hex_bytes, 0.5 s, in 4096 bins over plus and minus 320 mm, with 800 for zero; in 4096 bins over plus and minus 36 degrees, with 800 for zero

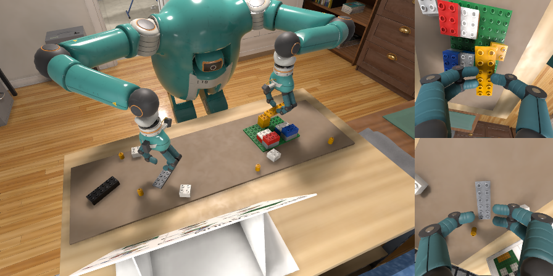R -169 593 494, 1 100 0, 92 -1 -39, 28, tips 0 -23 130, 12 22 131, -12 22 131. L 221 566 712, 2 100 -1, -54 2 84, 18, tips 0 19 130, 12 -16 131, -12 -16 130. Base. Camera 1436, -3 70 71, 100 5 0

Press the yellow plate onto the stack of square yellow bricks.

800800800800800800C9A8008008008008008008008008008B588686D809817929F8D800800800800800800800800800800800800
